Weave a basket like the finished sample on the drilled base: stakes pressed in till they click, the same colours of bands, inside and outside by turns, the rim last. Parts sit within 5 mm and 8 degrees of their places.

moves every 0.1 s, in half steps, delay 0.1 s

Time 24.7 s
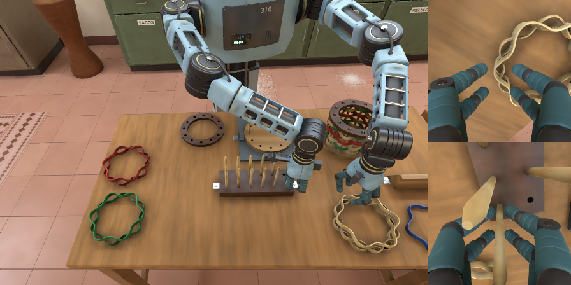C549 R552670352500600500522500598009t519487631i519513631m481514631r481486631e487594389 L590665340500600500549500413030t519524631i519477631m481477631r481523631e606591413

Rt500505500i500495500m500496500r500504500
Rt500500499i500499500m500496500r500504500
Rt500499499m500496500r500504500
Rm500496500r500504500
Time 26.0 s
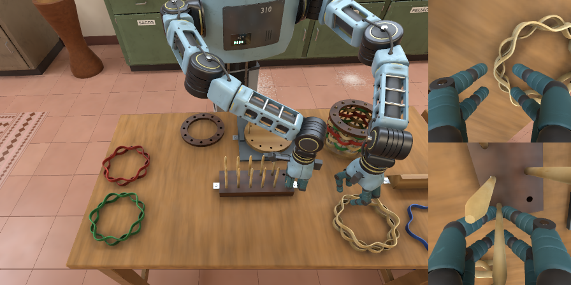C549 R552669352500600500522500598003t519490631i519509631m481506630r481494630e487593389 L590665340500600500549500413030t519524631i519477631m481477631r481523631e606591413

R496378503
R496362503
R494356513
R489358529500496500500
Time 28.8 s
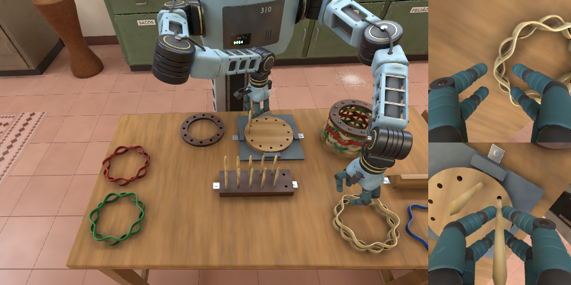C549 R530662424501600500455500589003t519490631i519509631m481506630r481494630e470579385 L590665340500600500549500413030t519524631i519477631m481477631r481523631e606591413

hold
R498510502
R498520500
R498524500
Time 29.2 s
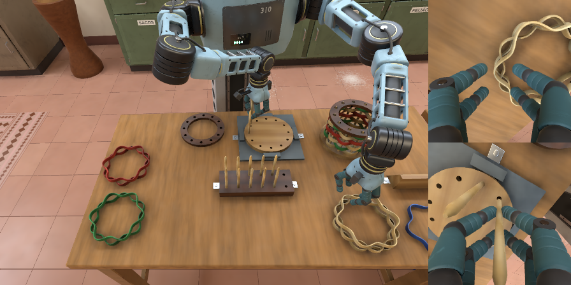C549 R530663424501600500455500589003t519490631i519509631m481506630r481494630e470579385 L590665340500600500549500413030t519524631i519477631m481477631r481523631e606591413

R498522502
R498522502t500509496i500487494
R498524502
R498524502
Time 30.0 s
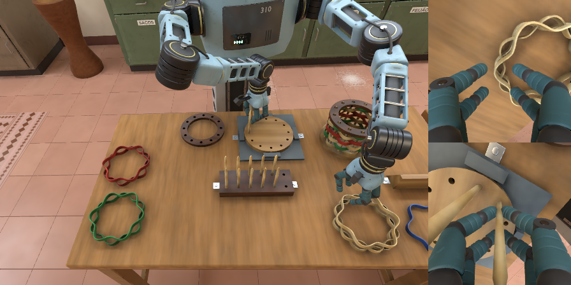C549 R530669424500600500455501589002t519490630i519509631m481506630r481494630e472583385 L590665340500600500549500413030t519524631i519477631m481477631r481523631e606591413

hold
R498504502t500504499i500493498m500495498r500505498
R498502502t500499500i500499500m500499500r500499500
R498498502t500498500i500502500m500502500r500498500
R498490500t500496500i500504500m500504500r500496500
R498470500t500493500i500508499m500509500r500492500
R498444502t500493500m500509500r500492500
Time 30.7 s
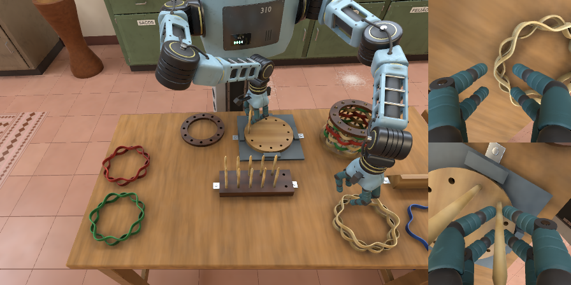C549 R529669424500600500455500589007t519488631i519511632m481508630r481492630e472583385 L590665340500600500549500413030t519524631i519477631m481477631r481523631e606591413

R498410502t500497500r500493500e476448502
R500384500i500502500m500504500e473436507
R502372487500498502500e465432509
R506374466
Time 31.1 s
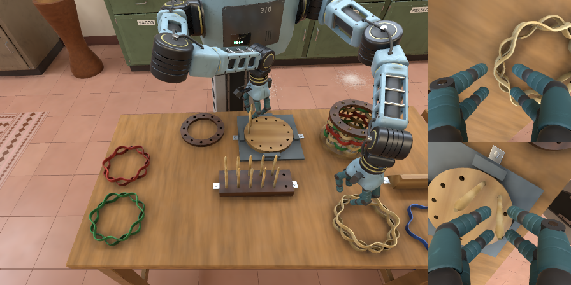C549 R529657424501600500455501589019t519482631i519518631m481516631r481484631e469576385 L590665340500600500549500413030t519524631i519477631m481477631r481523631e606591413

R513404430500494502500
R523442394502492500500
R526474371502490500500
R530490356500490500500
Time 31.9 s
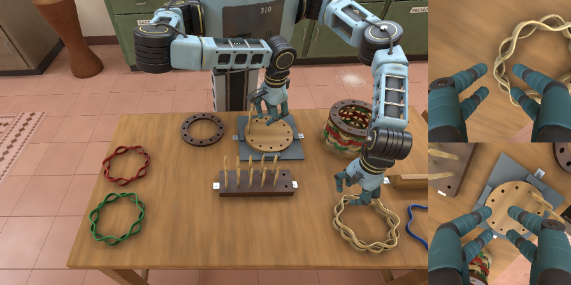C549 R536640393500600501448499585019t519483631i519518631m481517631r481483631e461572386 L590665340500600500549500413030t519524631i519477631m481477631r481523631e606591413

R525536373
R519570397496494499500
R512606435
R506626466
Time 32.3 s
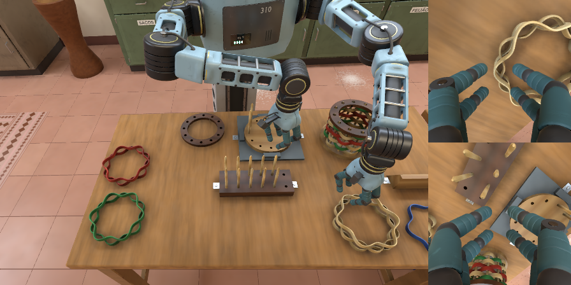C549 R541644372500600502444499583019t519483631i519518631m481517631r481483631e466577385 L590665340500600500549500413030t519524631i519477631m481477631r481523631e606591413

R502622487
R500606498
R498582500
R498560502
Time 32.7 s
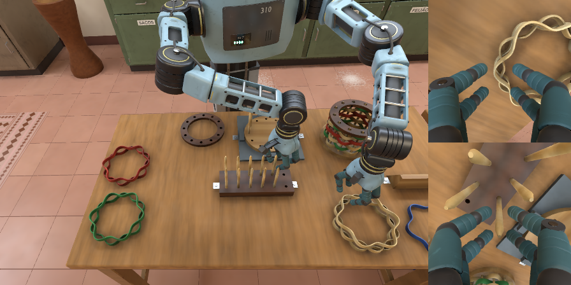C549 R542664367500600501443499582019t519483631i519518631m481517631r481483631e470588385 L590665340500600500549500413030t519524631i519477631m481477631r481523631e606591413

R499536504
hold
hold
hold
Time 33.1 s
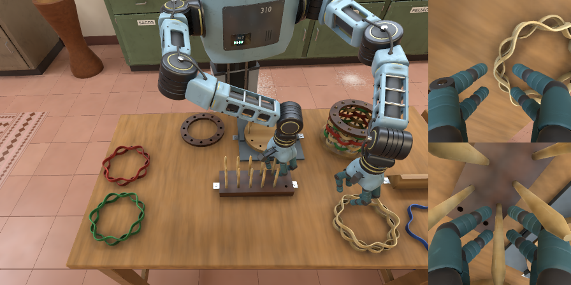C549 R542670367500600500443500582019t519483631i519518631m481517631r481483631e471590385 L590665340500600500549500413030t519524631i519477631m481477631r481523631e606591413

hold
Rt500504500i500495500m500496500r500504500
hold
Rt500504500
Rt500504500i500495500m500496500r500504500
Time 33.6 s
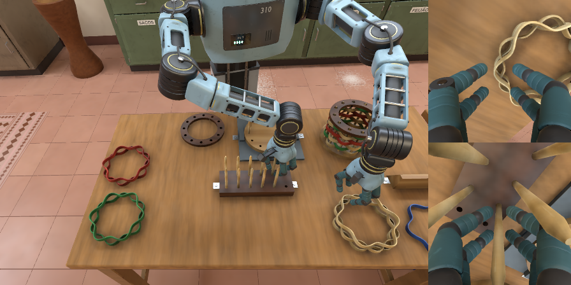C549 R542670367500600500443500582013t519485631i519515631m481515631r481485631e471590385 L590665340500600500549500413030t519524631i519477631m481477631r481523631e606591413

Rt500504500i500495500m500496500
Rt500504500i500495500m500496500r500504500
Rt500499500i500495500m500496500r500504500
Ri500500499m500496501
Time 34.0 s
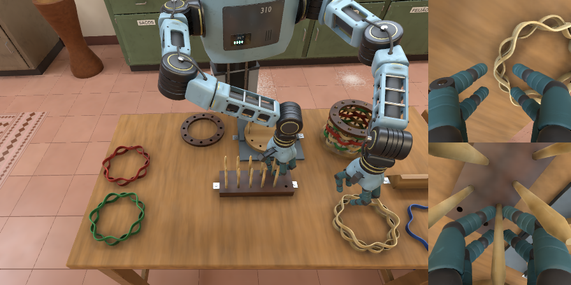C549 R542670367500600500443500582005t519489631i519510631m481510631r481490631e471590385 L590665340500600500549500413030t519524631i519477631m481477631r481523631e606591413

Rm500496501r500504501
Ri500501499m500496500r500504500
Rr500504500
Rt500503499i500495499m500495498r500504498
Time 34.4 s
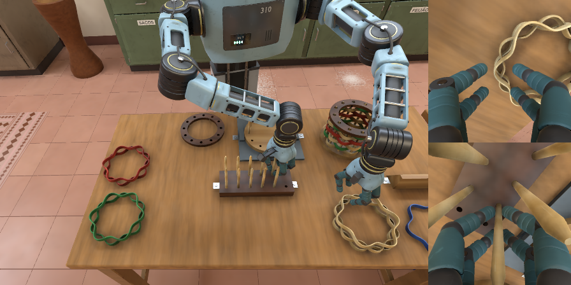C549 R542670367500600500443500582007t519487631i519511631m481507632r481493631e471590385 L590665340500600500549500413030t519524631i519477631m481477631r481523631e606591413

Rt500507498i500490497m500490495r500508496
Rt500509497i500486495m500486493r500512494
R498488500e504490499
R498468500t500508497i500487494r500512494
R498438502
R498408502
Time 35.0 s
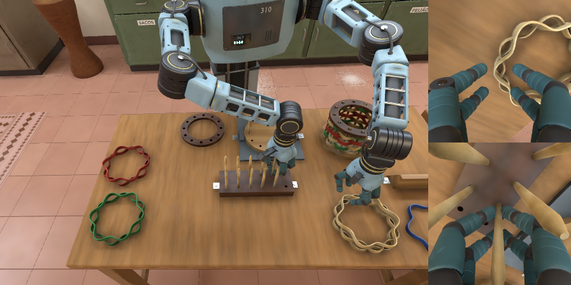C549 R542668367500600500443500582003t519489631i519509631m481505631r481494631e470588385 L590665340500600500549500413030t519524631i519477631m481477631r481523631e606591413

R499384504
R500370508
R497376529502506500500
R495398562502516500500
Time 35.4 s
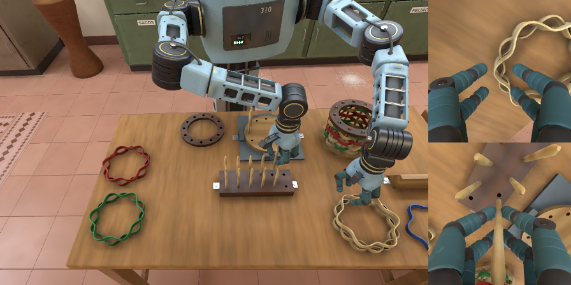C549 R542653368501600499444501583003t519489631i519509631m481505631r481494631e468581385 L590665340500600500549500413030t519524631i519477631m481477631r481523631e606591413

R492428597502528500500
R488458622500534502500
R488480639500538502500
R487494645502540502500e503474506
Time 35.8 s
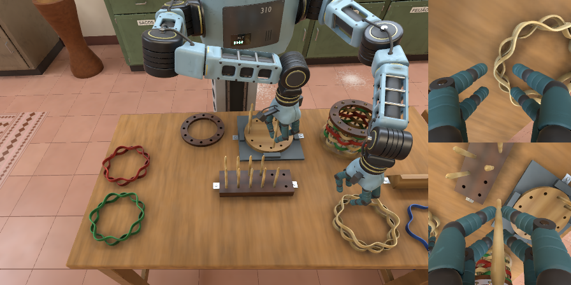C549 R541640382501600499456501590003t519489631i519509631m481505631r481494631e464573386 L590665340500600500549500413030t519524631i519477631m481477631r481523631e606591413

R487498647502542502500
R487500649502542502500
R485502649502542502500
R487504649502542500500
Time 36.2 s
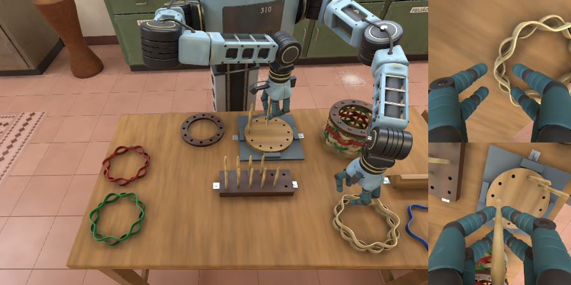C549 R539639404500600499477501597003t519489631i519509631m481505631r481494631e467568387 L590665340500600500549500413030t519524631i519477631m481477631r481523631e606591413

R487522635502540500500
R489550616502532500500
R492582585504524499500
R494604552
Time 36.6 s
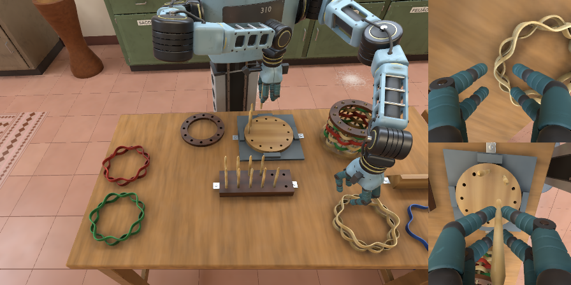C549 R538642423500600498495502600003t519489631i519509631m481505631r481494631e473567388 L590665340500600500549500413030t519524631i519477631m481477631r481523631e606591413

R495604525
R496586511
R497560505500500500500
hold
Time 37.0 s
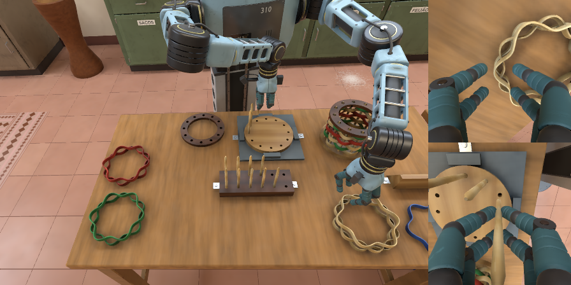C549 R537658429500600500501500600003t519489631i519509631m481505631r481494631e480574387 L590665340500600500549500413030t519524631i519477631m481477631r481523631e606591413

hold
R498504502
hold
hold
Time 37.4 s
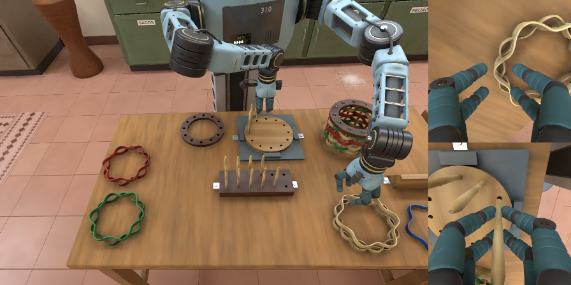C549 R537662429500600500501500600003t519489631i519509631m481505631r481494631e481576387 L590665340500600500549500413030t519524631i519477631m481477631r481523631e606591413

hold
R498510502
R499520504
R499524504
R499524504
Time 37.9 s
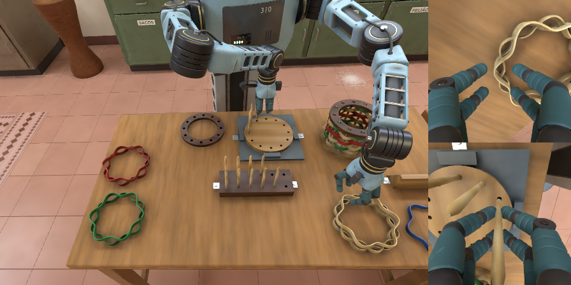C549 R537664429500600500501500600003t519489631i519509631m481505631r481494631e482578387 L590665340500600500549500413030t519524631i519477631m481477631r481523631e606591413

R498522502
R498524502
R498524500
R498524500e506506501
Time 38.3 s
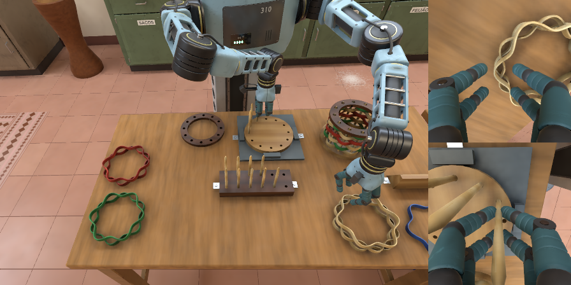C549 R537667429500600500501500600003t519489631i519508631m481505631r481494631e483580387 L590665340500600500549500413030t519524631i519477631m481477631r481523631e606591413

R498520500
hold
hold
hold
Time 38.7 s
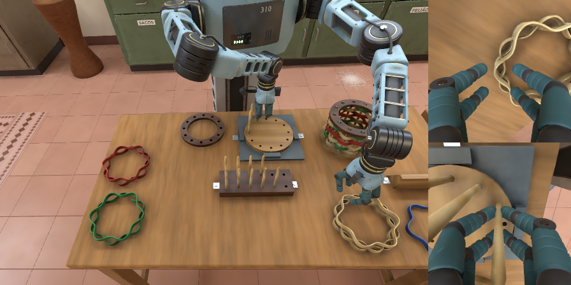C549 R537669429500600500501500600003t519489631i519508630m481505631r481494631e484580387 L590665340500600500549500413030t519524631i519477631m481477631r481523631e606591413

R498504502t500505498i500491496m500490496r500509496
R498502502t500502500i500497499m500497499r500503499
R498498500t500499500i500501500m500501500r500499500
R498492500t500497500i500503500m500503500r500497500
R498472500t500495500i500505500m500505500r500495500
R498448502t500492500i500508500m500510500r500491500
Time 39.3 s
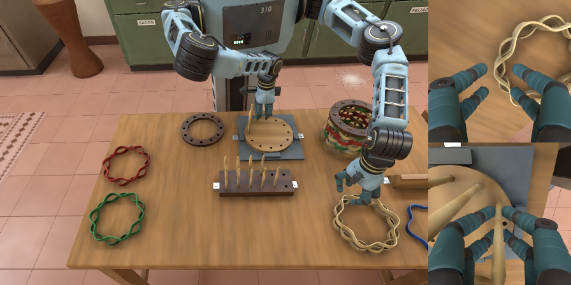C549 R537668429500600500501500600008t519487631i519511631m481508631r481492631e483579387 L590665340500600500549500413030t519524631i519477631m481477631r481523631e606591413

R498414502t500496500
R500388500t500499500i500504500r500494500
R500372490
R501372473r500498500
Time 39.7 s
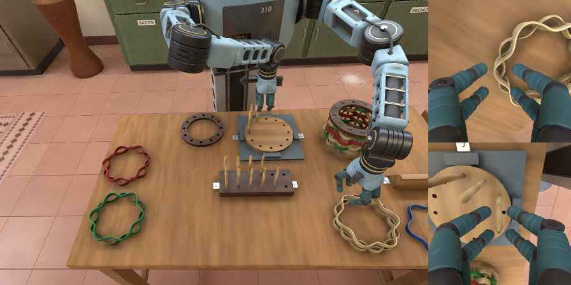C549 R537655429501600500501500600019t519482631i519517631m481516631r481484631e480574387 L590665340500600500549500413030t519524631i519477631m481477631r481523631e606591413

R503402438500504500500
R504436402500508500500
R505468375500512500500
R506486360500512500500
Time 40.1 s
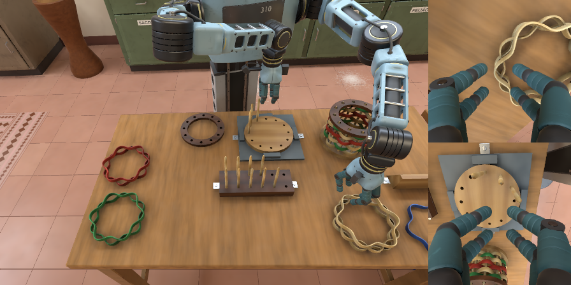C549 R538640419501600500503500600018t519483631i519517631m481517631r481482631e472567387 L590665340500600500549500413030t519524631i519477631m481477631r481523631e606591413

R507496356500512500500
R507500354498512500500
R507502354498512500500
R507502354498512500500
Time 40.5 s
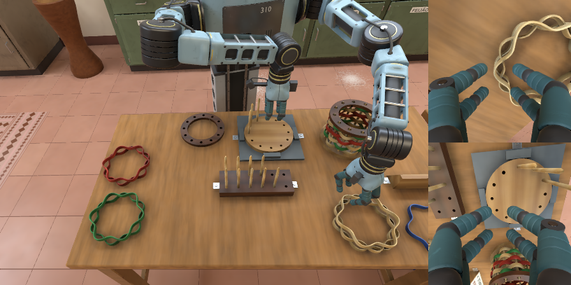C549 R539640396501600501510499600018t519483631i519517631m481517631r481482631e465569386 L590665340500600500549500413030t519524631i519477631m481477631r481523631e606591413

R507502354498512500500
R507502352498514500500
R507504352498514500500
R508512358498512498500
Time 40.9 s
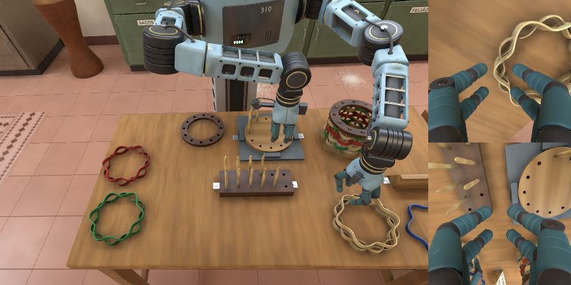C549 R541640370500600501517499598018t519483631i519517631m481517631r481482631e467574386 L590665340500600500549500413030t519524631i519477631m481477631r481523631e606591413

R506542381496510499500
R503578410496508499500
R502608445
R499624472
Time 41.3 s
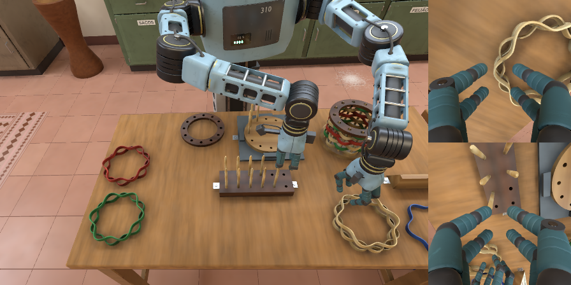C549 R542647355500600501522499598018t519483631i519517631m481517631r481482631e472578385 L590665340500600500549500413030t519524631i519477631m481477631r481523631e606591413

R499618492
R498600500
R498576502
R498556502
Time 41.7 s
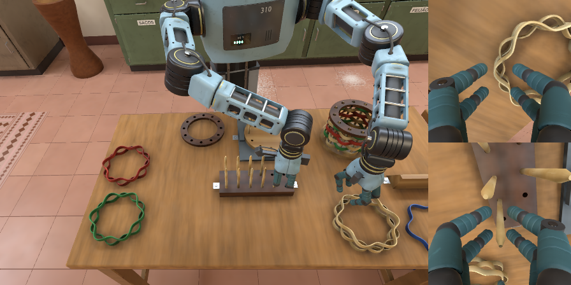C549 R542665352500600501522499597018t519483631i519517631m481517631r481482631e476588385 L590665340500600500549500413030t519524631i519477631m481477631r481523631e606591413

R498532502
hold
hold
hold
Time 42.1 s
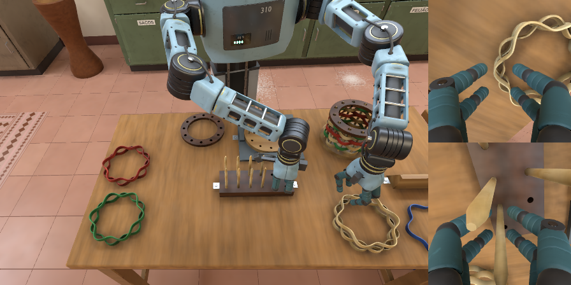C549 R542670352500600500522500597018t519483631i519517631m481517631r481482631e476591386 L590665340500600500549500413030t519524631i519477631m481477631r481523631e606591413

hold
R500500502t500505500i500496500m500494499r500505500
hold
Rt500505500i500496500m500494500r500505500
Rt500505500i500496500m500495500r500505500
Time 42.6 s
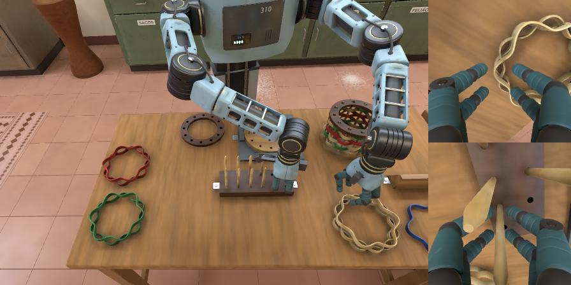C549 R542670352501600500522500597013t519486631i519515631m481514631r481485631e477591386 L590665340500600500549500413030t519524631i519477631m481477631r481523631e606591413

Rt500505500i500496500m500496500r500505500
Rt500505500i500496500m500495500r500505500
Rt500499500i500496500m500495500r500505500
Ri500501500r500505500
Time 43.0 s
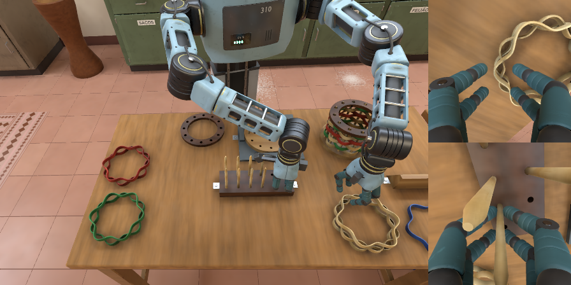C549 R542670352501600500522500597005t519490632i519512631m481509631r481491631e477591386 L590665340500600500549500413030t519524631i519477631m481477631r481523631e606591413

Rt500504498i500496498m500497498r500504498
Rt500509497i500491496m500493496r500508496
Rt500511496i500486494m500488493r500512493
Rm500489494r500511494
R498488502
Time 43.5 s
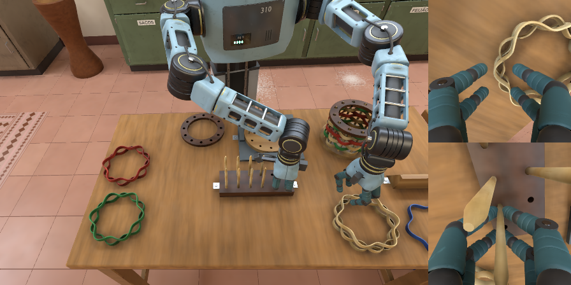C549 R542670352501600500522500597003t519491631i519510631m481506630r481494630e477592386 L590665340500600500549500413030t519524631i519477631m481477631r481523631e606591413

R498466502
R498434502
R498402502e491446498 Le493506497
R497380507
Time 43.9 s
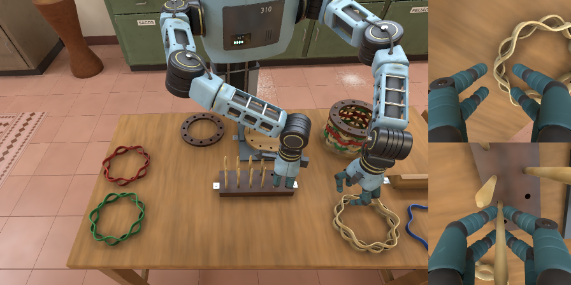C549 R542663352501600499522500597003t519491631i519510631m481506630r481494630e475587385 L590665340500600500549500413030t519524631i519477631m481477631r481523631e606591413

R498364513
R501374538500498502500
R502400575500494502500
R505436611502490502500
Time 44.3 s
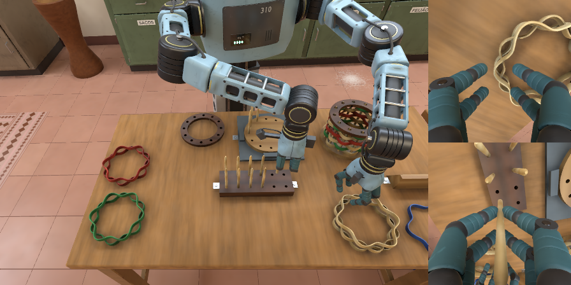C549 R543643357501600499522501598003t519492631i519510631m481506630r481494630e472576386 L590665340500600500549500413030t519524631i519477631m481477631r481523631e606591413

R503466636502488502500
R505484648502488500500
R506494651502488500500
R505498654502488500500
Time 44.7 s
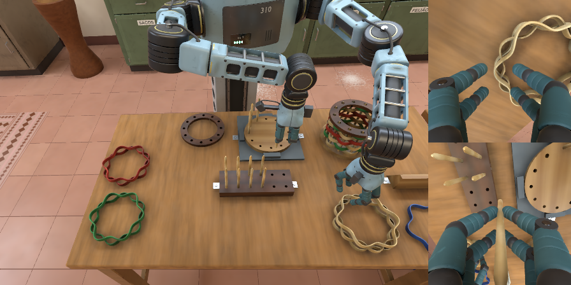C549 R544639375501600499516501599003t519492631i519510631m481506630r481494630e468572386 L590665340500600500549500413030t519524631i519477631m481477631r481523631e606591413

R505500654502488502500
R505500654502488502500
R507500653502488502500
R507500655502488500500
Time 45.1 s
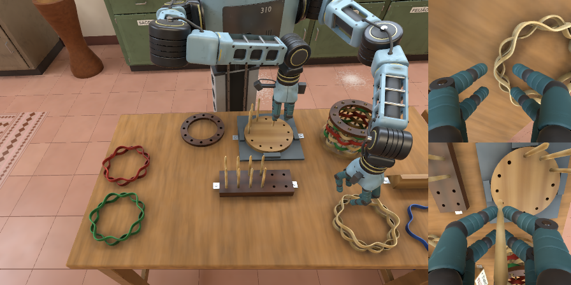C549 R545639398500600499510501599003t519492631i519510631m481506630r481494630e470569387 L590665340500600500549500413030t519524631i519477631m481477631r481523631e606591413

R507500655502488500500e558484514
R505518646502488500500e566492516
R504546629502490500500
R502580597502492500500
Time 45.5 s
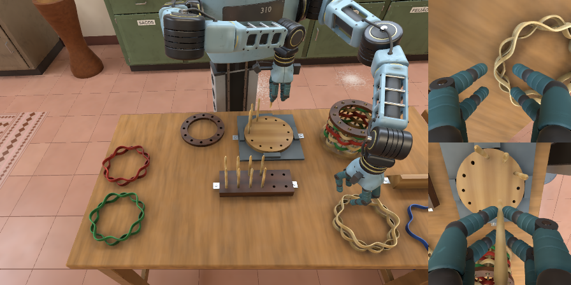C549 R546641424500600499503501600003t519492631i519510631m481506630r481494630e481567389 L590665340500600500549500413030t519524631i519477631m481477631r481523631e606591413

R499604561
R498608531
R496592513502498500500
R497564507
